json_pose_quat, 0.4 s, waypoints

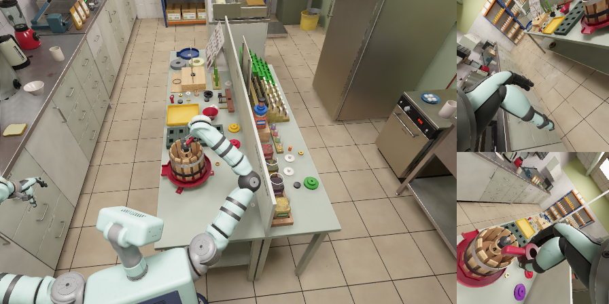R 575 -303 396, 15 -1 -99, 99 7 15, 31, tips 12 16 104, 17 59 105, 3 60 105. L 495 339 342, 0 0 -100, -97 26 0, 78, tips 13 6 104, 18 -85 105, 3 -84 105. Base. Camera -276 -192 1221, 64 -21 -74, -30 -95 0
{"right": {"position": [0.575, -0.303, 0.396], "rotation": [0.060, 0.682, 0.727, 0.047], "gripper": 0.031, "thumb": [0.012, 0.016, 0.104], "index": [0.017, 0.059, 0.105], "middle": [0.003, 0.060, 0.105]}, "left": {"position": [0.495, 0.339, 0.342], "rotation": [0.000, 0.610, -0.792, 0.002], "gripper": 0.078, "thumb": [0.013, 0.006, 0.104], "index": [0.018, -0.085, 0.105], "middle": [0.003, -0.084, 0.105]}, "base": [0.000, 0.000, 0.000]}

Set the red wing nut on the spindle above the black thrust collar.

{"right": {"position": [0.651, -0.272, 0.341], "rotation": [0.024, 0.547, 0.837, 0.010], "gripper": 0.016, "thumb": [0.014, 0.038, 0.098], "index": [0.017, 0.046, 0.101], "middle": [0.003, 0.052, 0.103]}, "left": {"index": [0.018, -0.084, 0.105]}}
